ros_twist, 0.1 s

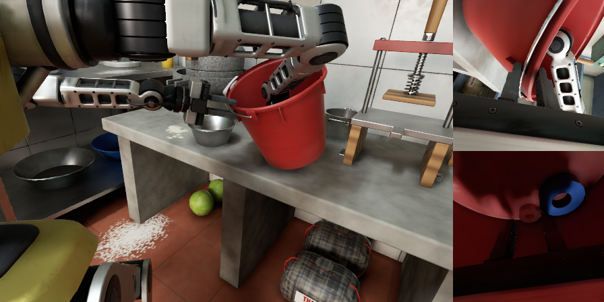R 334 -581 50, -17 -25 -95, -47 -83 31, 37. L 332 -396 208, 9 -98 -19, -1 -19 98, 21. Camera -351 -269 395, 90 -16 -42, -16 -99 3

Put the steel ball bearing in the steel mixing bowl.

right_twist: {linear: {x: -0.006, y: -0.009, z: 0.012}, angular: {x: -0.10, y: 0.00, z: 0.00}}
right_gripper: {position: 0.020}
left_twist: {linear: {x: 0.000, y: 0.000, z: 0.000}, angular: {x: 0.00, y: 0.00, z: 0.00}}
left_gripper: {position: 0.019}
